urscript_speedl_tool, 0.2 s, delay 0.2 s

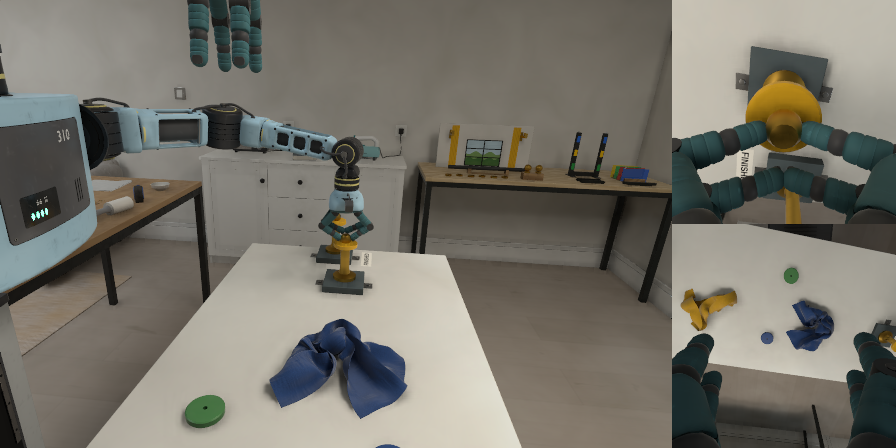R -113 -27 467, 0 100 0, -8 0 100, 112, tips 19 -66 131, 19 66 131, -19 66 131, -19 -66 131. L 33 363 943, 0 100 -1, -100 0 -4, 19, tips 19 17 109, 19 -18 109, -19 -6 104, -19 7 104. Base. Camera 475, 1 32 95, 100 -3 0

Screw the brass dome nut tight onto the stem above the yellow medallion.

speedl(in_tool([0.000, 0.000, 0.000, 0.00, 0.00, 0.00]), a=5) # right
rq_move(0) # right
set_thumb([0.000, 0.000, 0.000]) # right
set_index([0.000, 0.000, 0.000]) # right
set_middle([0.000, 0.000, 0.000]) # right
set_ring([0.000, 0.000, 0.000]) # right
speedl(in_tool([0.000, 0.014, 0.002, 0.00, 0.00, -0.62]), a=5) # left
rq_move(206) # left
set_thumb([0.000, 0.035, 0.013]) # left
set_index([0.000, -0.048, 0.023]) # left
set_middle([0.000, -0.018, 0.007]) # left
set_ring([0.000, 0.018, 0.007]) # left
set_base([0.000, 0.000, 0.00])
